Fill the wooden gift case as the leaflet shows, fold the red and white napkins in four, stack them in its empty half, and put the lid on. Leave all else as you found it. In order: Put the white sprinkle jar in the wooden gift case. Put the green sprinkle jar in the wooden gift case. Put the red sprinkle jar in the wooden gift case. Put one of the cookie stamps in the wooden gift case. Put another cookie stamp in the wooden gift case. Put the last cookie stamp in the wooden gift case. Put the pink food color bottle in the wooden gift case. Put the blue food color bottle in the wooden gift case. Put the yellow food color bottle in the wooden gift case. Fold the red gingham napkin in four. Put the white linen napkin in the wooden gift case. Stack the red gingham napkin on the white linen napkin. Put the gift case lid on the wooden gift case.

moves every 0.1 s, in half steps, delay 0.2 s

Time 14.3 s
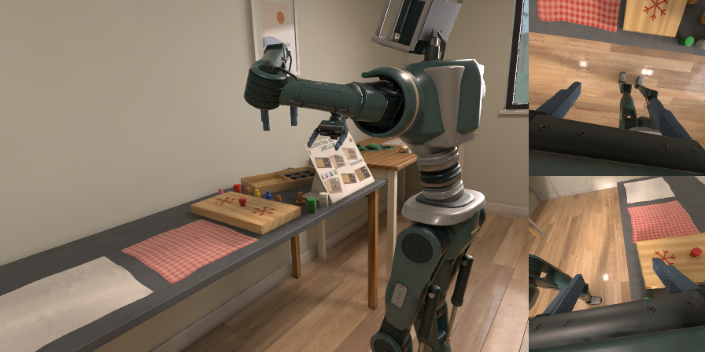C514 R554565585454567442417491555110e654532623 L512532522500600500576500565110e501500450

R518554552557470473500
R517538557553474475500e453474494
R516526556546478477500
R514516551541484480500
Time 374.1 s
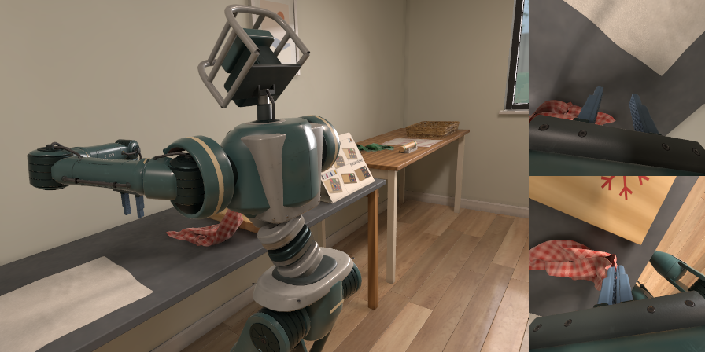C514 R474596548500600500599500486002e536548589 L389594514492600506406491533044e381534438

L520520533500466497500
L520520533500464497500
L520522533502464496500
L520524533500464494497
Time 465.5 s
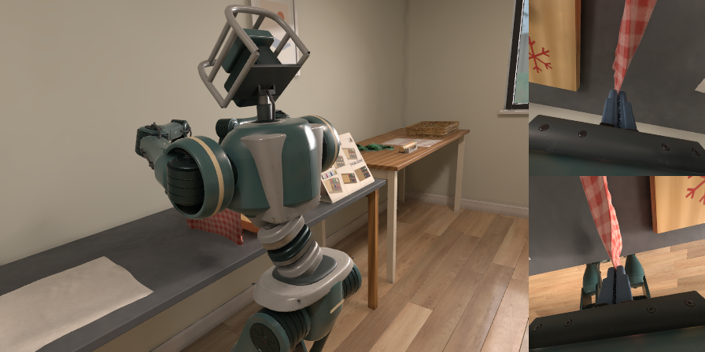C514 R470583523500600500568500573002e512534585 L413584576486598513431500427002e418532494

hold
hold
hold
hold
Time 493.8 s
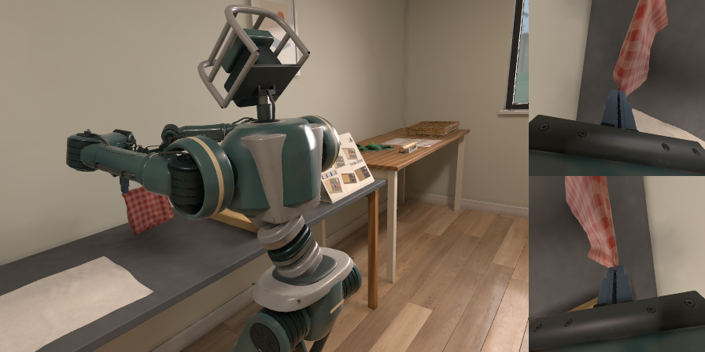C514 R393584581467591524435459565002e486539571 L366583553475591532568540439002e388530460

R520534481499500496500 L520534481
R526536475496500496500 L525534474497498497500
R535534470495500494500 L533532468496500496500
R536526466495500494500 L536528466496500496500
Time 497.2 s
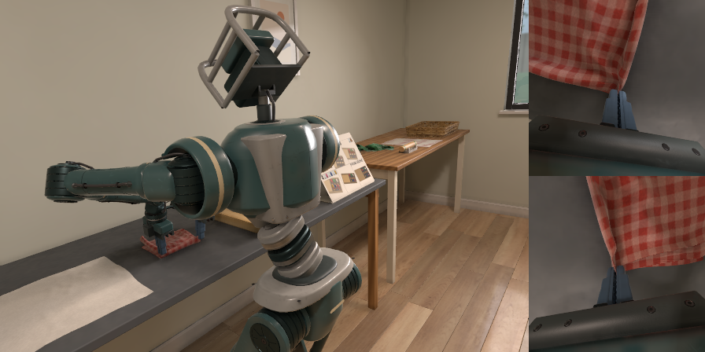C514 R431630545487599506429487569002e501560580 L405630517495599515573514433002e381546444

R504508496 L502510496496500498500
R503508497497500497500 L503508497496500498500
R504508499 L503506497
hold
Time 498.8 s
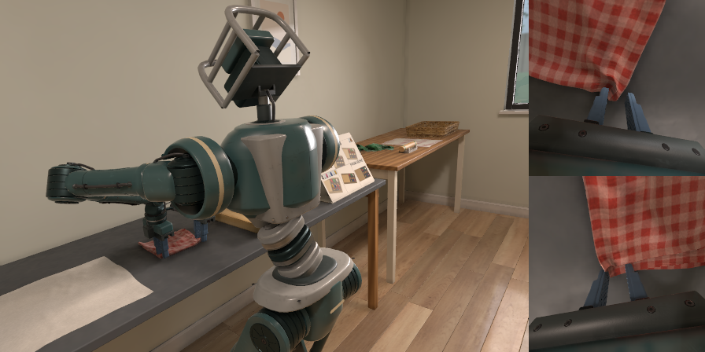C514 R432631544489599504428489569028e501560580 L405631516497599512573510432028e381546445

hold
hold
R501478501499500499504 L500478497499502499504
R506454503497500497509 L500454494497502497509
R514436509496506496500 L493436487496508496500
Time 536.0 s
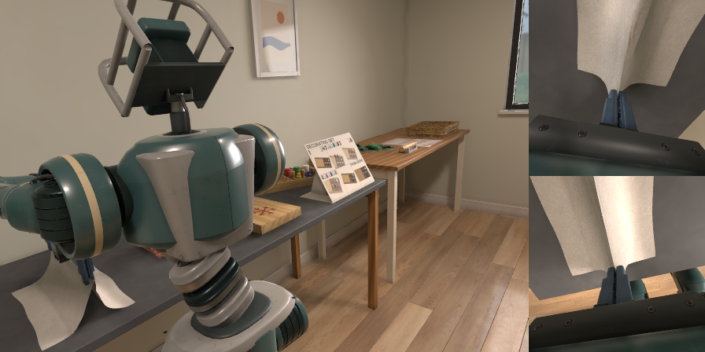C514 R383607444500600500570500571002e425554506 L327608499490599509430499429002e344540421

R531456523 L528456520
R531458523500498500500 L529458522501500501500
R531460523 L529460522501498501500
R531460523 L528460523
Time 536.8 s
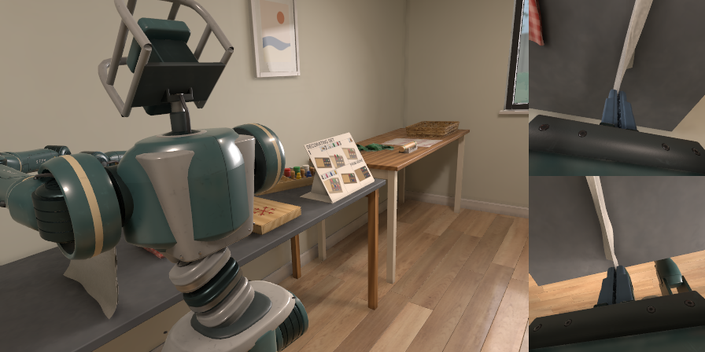C514 R395589453500600501570500572002e432544519 L339590508489599509431499428002e349531428

R540478534 L536478532501498501500e526482530
R542484535499498499500 L540484536
R542492535 L542492538501500501500
R542496538 L542496538
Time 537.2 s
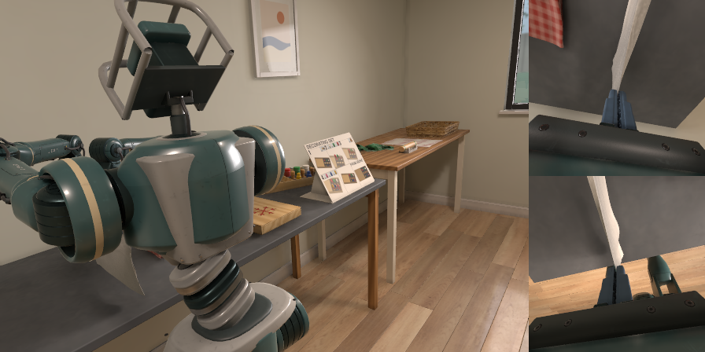C514 R403583460499600500570500572002e439540526 L347584515488599510431499427002e354529434

R543498539 L542500538503500503500
R540500536 L537502536
R536500532e542488526 L535502533503500503500
R529500525e538480522 L528500526
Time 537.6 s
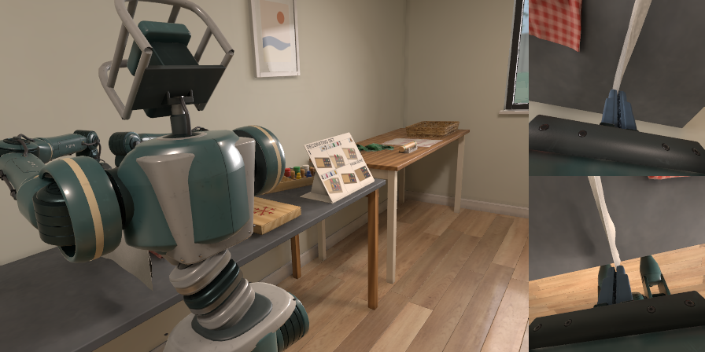C514 R412582468500600500569500572002e449541534 L356583522487598512431499427002e361529442

R521500519e529484516 L519500520
R512500510e517492509 L510500510
R504500504
hold
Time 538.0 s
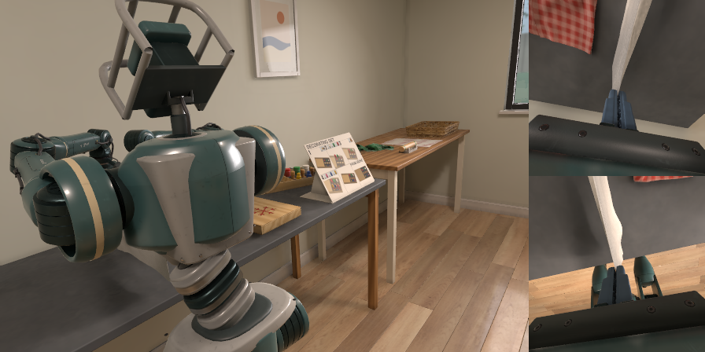C514 R418582473500600500569500572002e455538537 L361583528486598512431499427002e365529446

hold
hold
hold
hold
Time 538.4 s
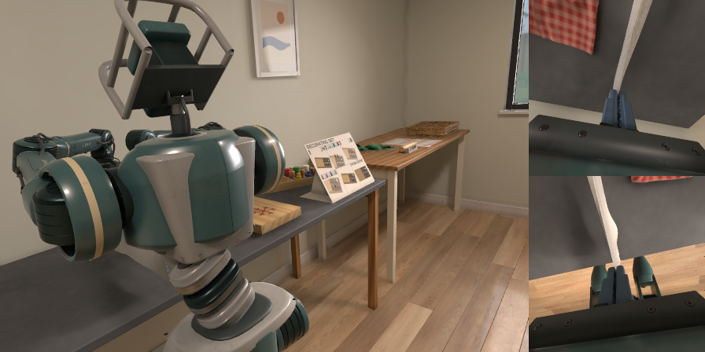C514 R418582473500600500569500572002e455537537 L361583528486598512431500427002e365529445

hold
hold
hold
hold
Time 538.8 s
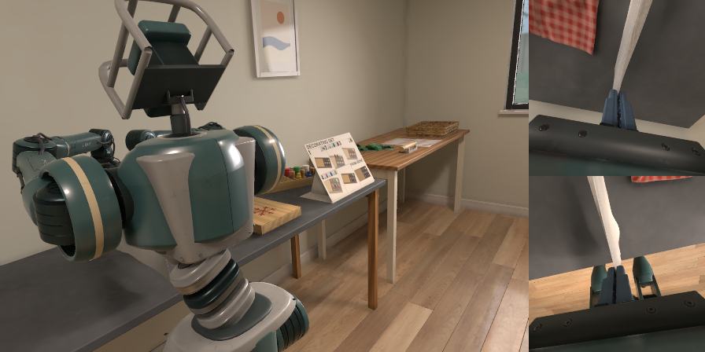C514 R418582473500600500569500572002e455537537 L361583528486598512431500427002e365529445

hold
hold
hold
hold
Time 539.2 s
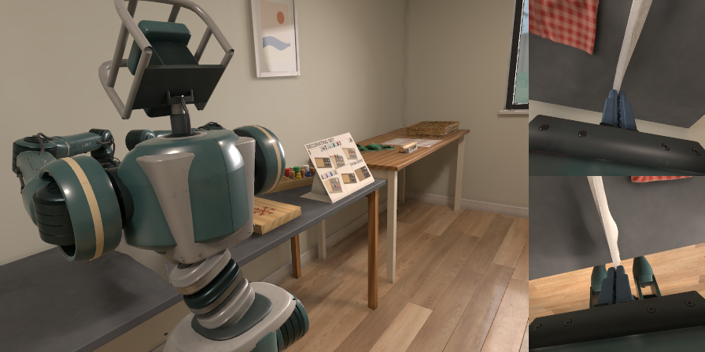C514 R418582473500600500569500572002e455537537 L361583528486598512431500427002e365529445

hold
hold
hold
hold
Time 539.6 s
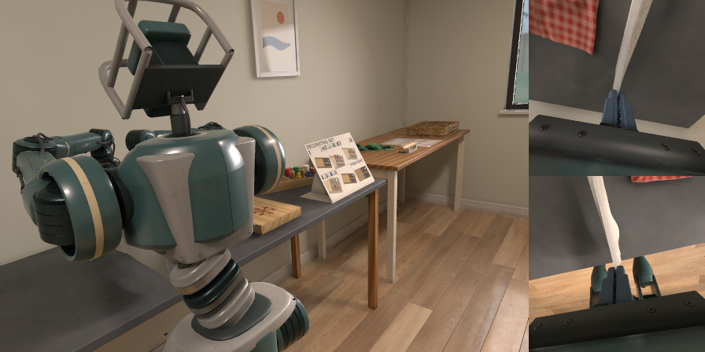C514 R418582473500600500569500572002e455537537 L361583528486598512431500427002e365529445

R496514496 L494512497499500499500
R490526490 L489524491
R483536483 L482534481499500496500
R478538474501500499500 L477536475500500494500
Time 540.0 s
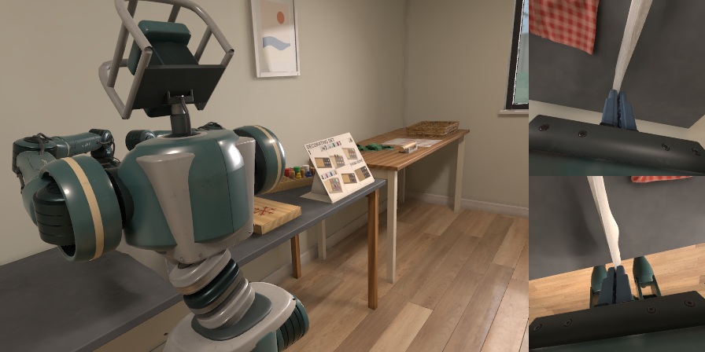C514 R418584473500600500569500572002e454539537 L361585527487598512431499427002e364530445

R472534468 L471534470503500494500
R468528467 L467528465504500496500
R467526462501500499500 L466526464504500496500
R467526462 L467526465504500496500
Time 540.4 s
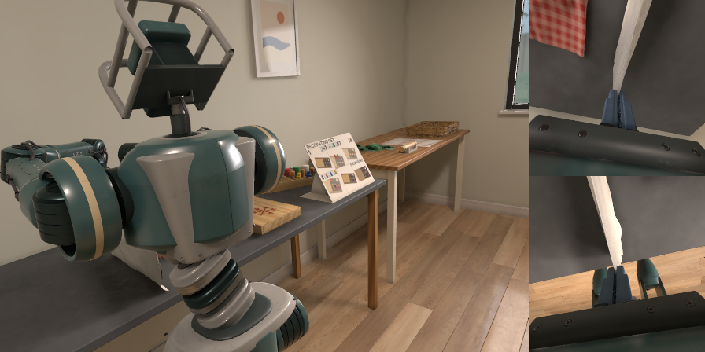C514 R412591467501600501569499572002e446542532 L355592522490599513431502427002e356533438

R468528467501500499500 L468528467506500494500
R471532470 L470530468506500494500
R474536470501500499500 L472536471507500493500
R474540472501500499500 L472538474507500493500
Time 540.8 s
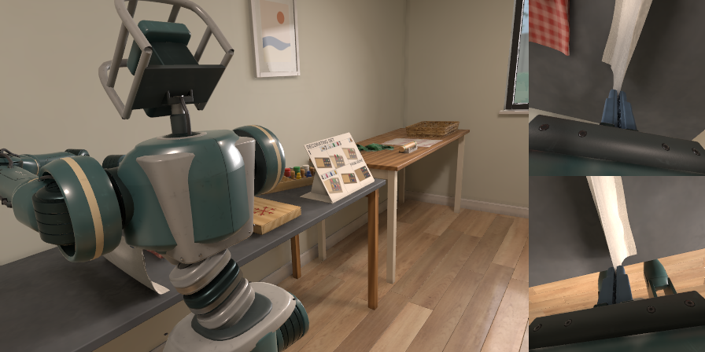C514 R405598459502600502569497572002e438545525 L348599513494598517432508428002e349536429

R475540474503500497500 L472540474507500493500
R475540474 L475540474509500492500
R477540473501498499500 L475542474510500493500
R477540473501498499500 L475540474510500493500
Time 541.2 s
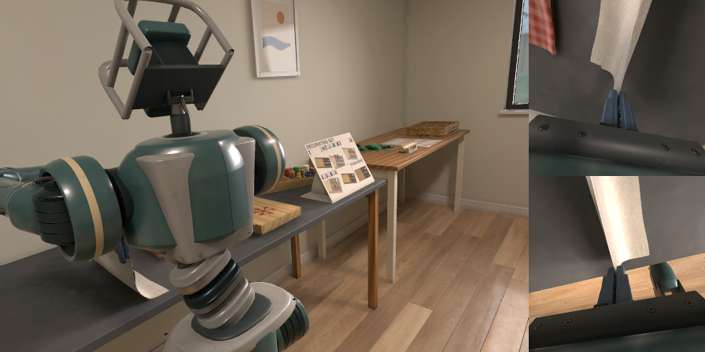C514 R400606454504600504569495572002e432549518 L343606508499598521432515428002e344542421

R478540474503500497500 L475540474507500493500
R475540474 L475540474509500492500
R475542474503500497500 L475542474509500492500
R475540474 L475542474510500490500
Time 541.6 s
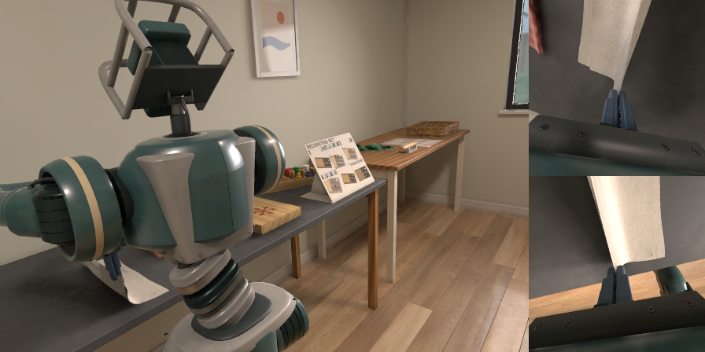C514 R394615448505600506569492572002e427553510 L337616502505596528433524430002e341548413

R475540474503500497500 L475540474510500490500
R477540475 L475540474510500490500
R479538475501500499500 L478538477509500492500
R481534480501500499500 L479534478507500493500
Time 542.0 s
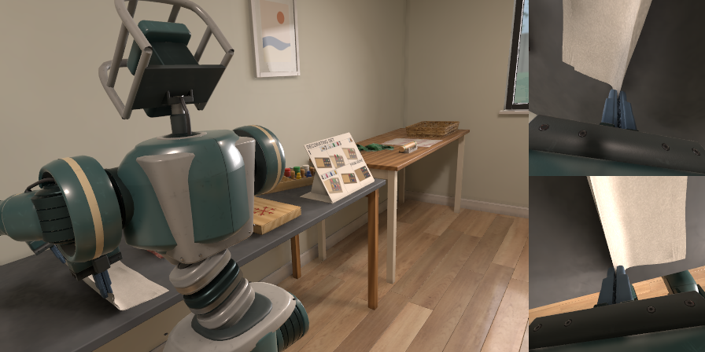C514 R389623443508599508569489572002e423558501 L332623497511593534435533431002e339554405

R483526483501500499500 L483526483507500496500
R488518487503500500500 L488520487506500494500
R493510493 L493510493503500497500
R499504499500500500500 L499504499
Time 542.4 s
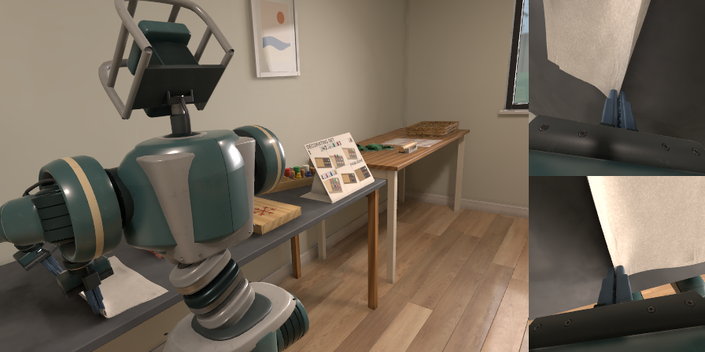C514 R385630439509599509568488572002e421561495 L328630493515591539437539434002e339559401

hold
hold
hold
R497500494499500501506 L497500497500500500506
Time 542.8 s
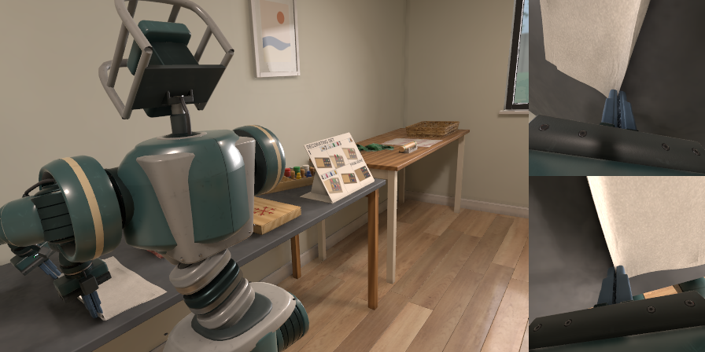C514 R385631439509599509568487572002e421561494 L328631493516590540437540434002e339560401

R495500491496500504511 L494502494501500499511
R492502488494500506500 L492504491
R489502488493500507505 L490504487500500500505
R489502488493500507500 L489502486
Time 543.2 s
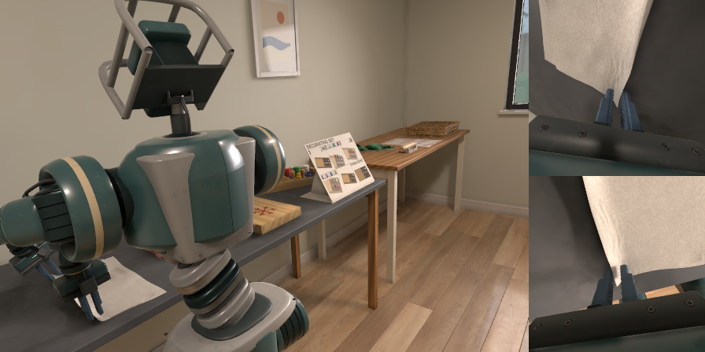C514 R384631437506600507569491572013e421562495 L327631492517590540437541434013e339560400

R488500490494500506504 L488500487500500500504
R490502490494500506500 L489500488
R490502490496500504500 L489500488
R493502493496500504500 L492502491
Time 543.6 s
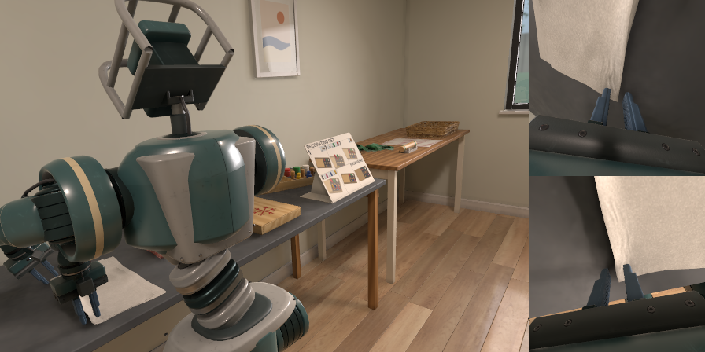C514 R382631435502600502569497572022e421562495 L324631489517590540437541434022e338560398

R494500494 L494500494
R497500497 L497500497
R499500499500500500503 L500500500500500500503
L500500500
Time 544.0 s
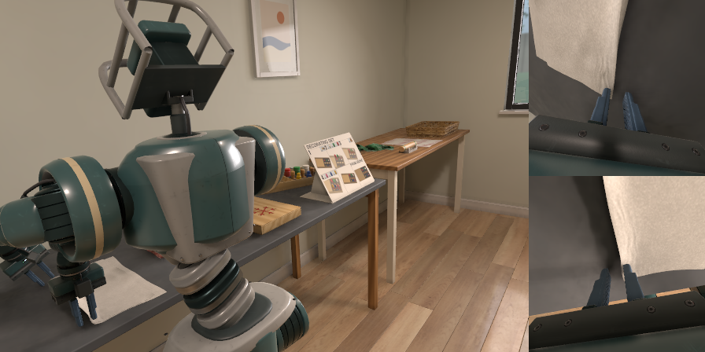C514 R380631434500600500569500572022e421563495 L323631487517590540437541434022e338560397

R500500500
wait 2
R500482503500498500506 L499482496494494500507
R500464506499496501518 L497464491489486503519
R503450511499494501500 L499448487483480505500
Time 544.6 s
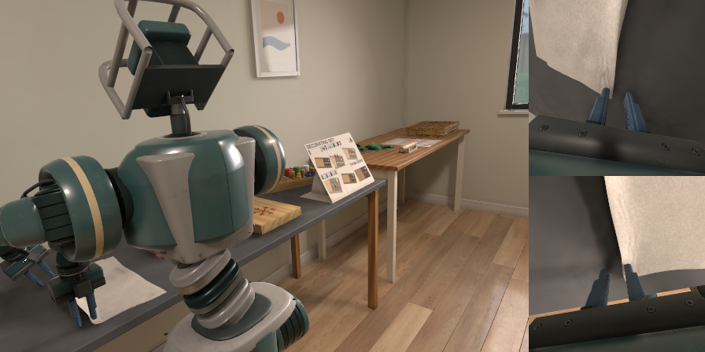C514 R380631433500600500569500572029e421562495 L323631487517590540437541434029e338559397

R505448517500492500504 L503446483479476504500
R508460528500484500500 L506460483483472500500e496458498
R512476536500474500500 L510480485487470495500
R516488543499468499500 L513492488490470493500
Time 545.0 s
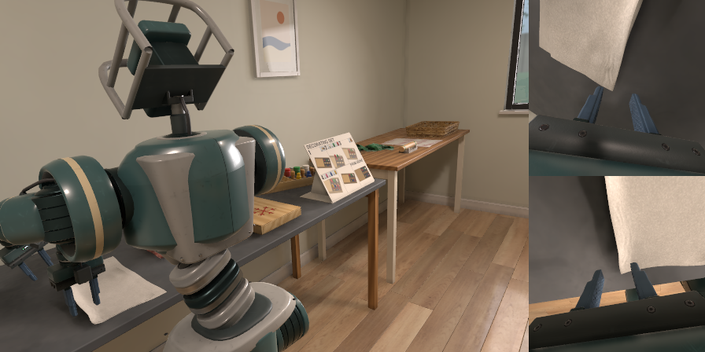C514 R381621436499600500565500576044e422557500 L323621484509595530448530420044e337550396

R519496546500466500500 L514494489492470494500
R521500549500466500500 L514496486492470494500
R521500549501466499500 L516498485492470494500
R520500550501466499500 L517500483493468493500
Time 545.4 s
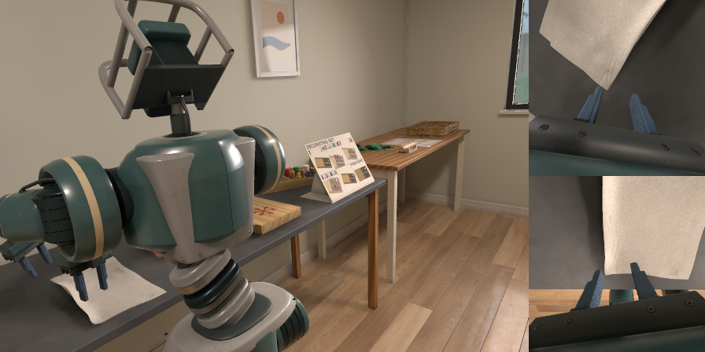C514 R385619445499600499545501589044e426555509 L326619482506597525468526409044e337547395

R520500550500466500500 L519500485493468493500
R520498550500466500500 L519498485492470494500
R520498550500466500500 L519498485492470494500
R521500549500466500500 L519500485492468494500
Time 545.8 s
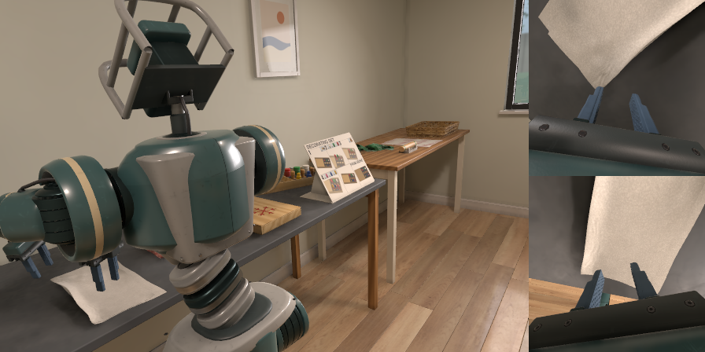C514 R389618456500600499522501598044e432553518 L330619478506597521491522403044e336546394

R521500549500466500500 L519500485492468494500
R520500550500466500500 L517500486492470494500
R520500550501466499500 L517500486493470493500
R516500548501464499500 L520502486493468493500
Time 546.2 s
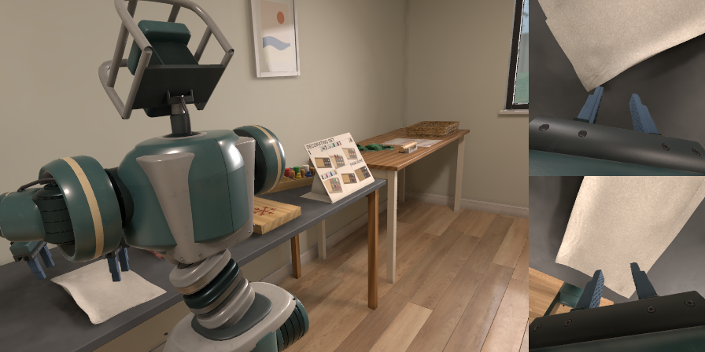C514 R393618466500600499497501600044e440552526 L333618475505598517515516402044e336545393

R509502547500466500500 L523502486492468494500
R497504547499466501500e519498515 L529504487492470494500e500488500
R489508544500466503500 L534504487493472496500
R479510542498466504500 L539508485494474497500
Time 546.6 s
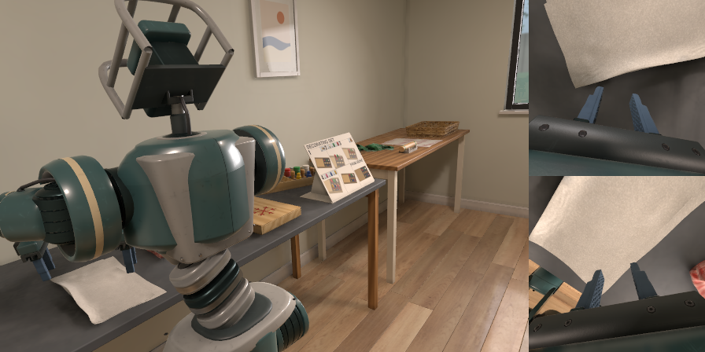C514 R396618476500600499472501596044e446550532 L338619472507599513537509408044e336544392

R471512542498466504500 L541510485493472498500
R466512540499466501500 L543512487493472498500
R468512539500466503500 L543510487494474497500
R471512536498468504500 L540510487496474498500
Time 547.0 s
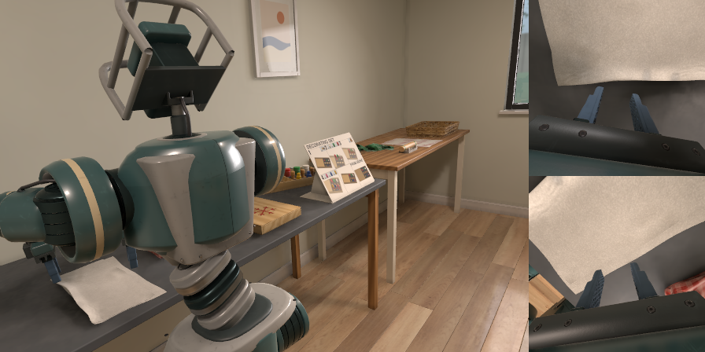C514 R391621485498600498449501586044e449551533 L346621469506599509555504417044e336543392

R472512535498472504500 L537510490496476498500
R477508528499478501500 L530508494496482498500
R483506519499482501500 L521506493496486498500
L511504495
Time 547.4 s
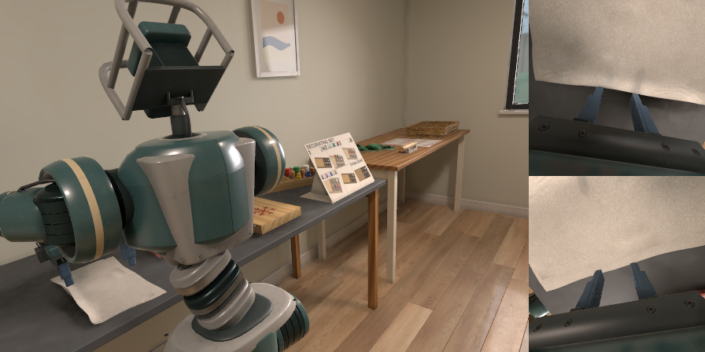C514 R385623493497600496432500573044e449553534 L354623467506600507569501428044e336543393

R498502504
hold
R500500500
hold
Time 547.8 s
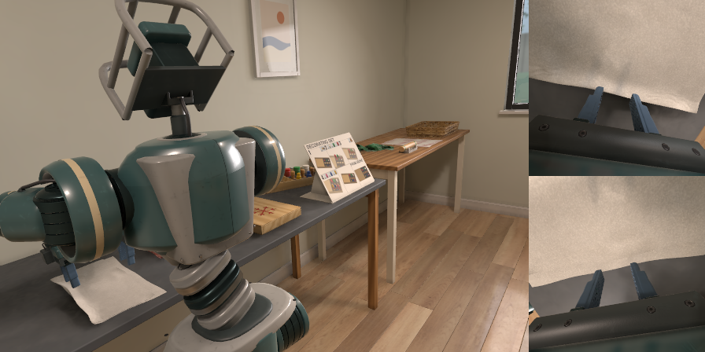C514 R384624495496600495427501569044e449553534 L356623466506600506573500431044e336544393

hold
hold
R499500499
hold
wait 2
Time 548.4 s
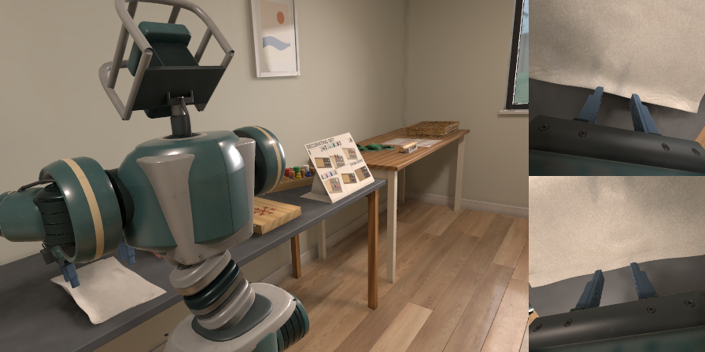C514 R383624494496600495427501569044e449553533 L356623466506600506572500431044e336544393

R500504497 L501504501
R500510497 L503508503500500500503
R500516494 L503514503501500499500
R500518494 L503516503
R500520494503502500500 L504518502501502499500
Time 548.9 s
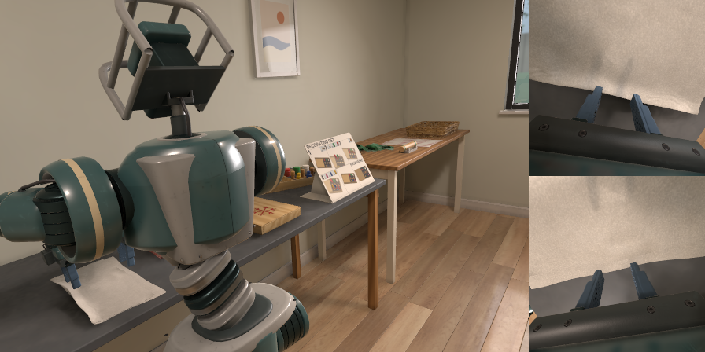C514 R383625494496600495427501569044e448554533 L357625466506600506572500431047e336544394

R499520496 L504518502
R499520496 L503518503
R499520496 L503518503
R500520497 L501520501
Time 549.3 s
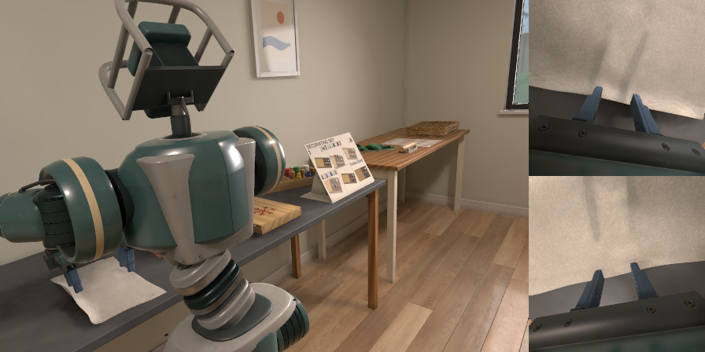C514 R383630493496600497428500569044e447556532 L357629467507600507572500430047e336546395

R499518499 L497520497
R500514500 L493516493497500503500
R500508500 L490512490493500507500
R501506501 L493510493
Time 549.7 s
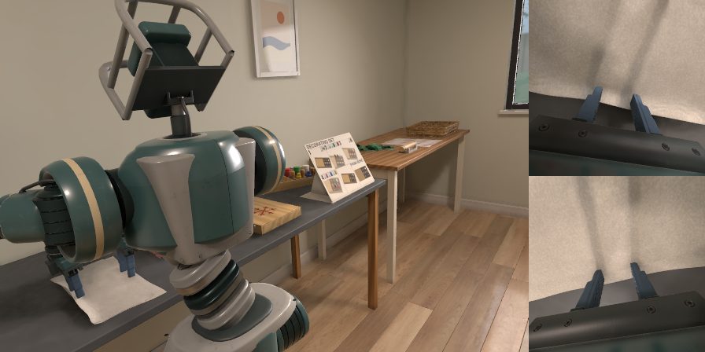C514 R383633492496600497428500569044e447558531 L357632466506600506572500430047e337548395

L496510498
hold
hold
hold
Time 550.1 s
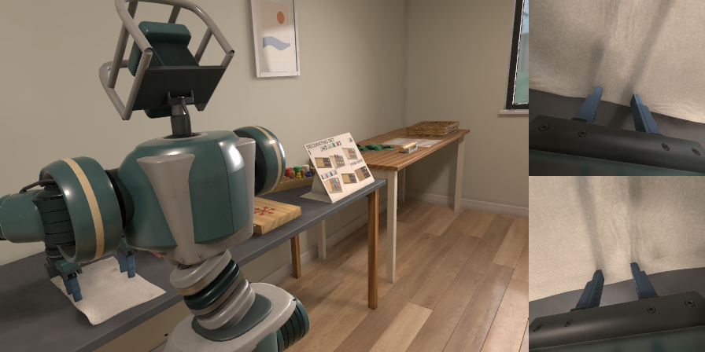C514 R383633492496600496428500569044e447558531 L356634465504600504572500430047e337549396

hold
R500504500500502500495 L500504500500500500495
hold
R500504500500500500500
R501504501500500500497
R501504501500500500490
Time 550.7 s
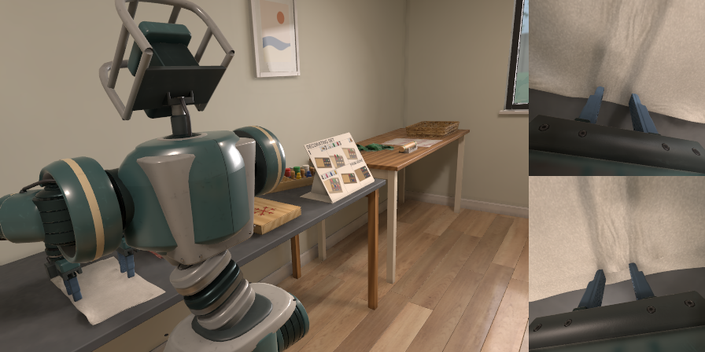C514 R383633492496600496429500570039e447558531 L356634466504600504572500430042e337549396

hold
R500504500500500500509
hold
hold
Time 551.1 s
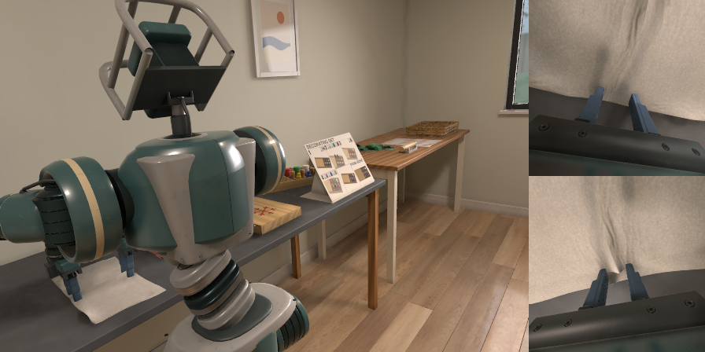C514 R383633492496600496428500570033e447558531 L356634466504600504572500430042e337549396

hold
R501504501500500500495 L501504499500500500494
hold
hold
hold
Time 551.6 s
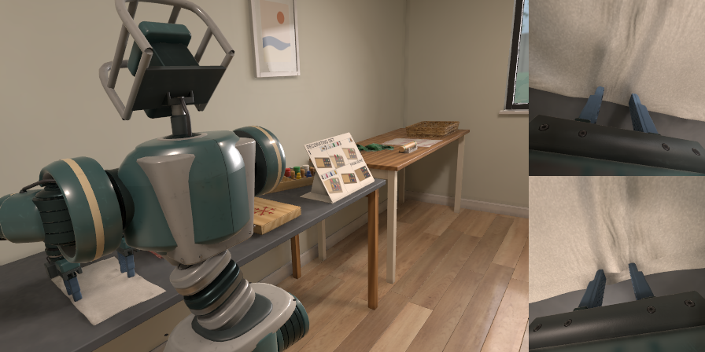C514 R383633492496600496428500570033e447558531 L356634465504600504572500430036e337549396

R500504500501500499494 L500504500500500500494
hold
hold
hold
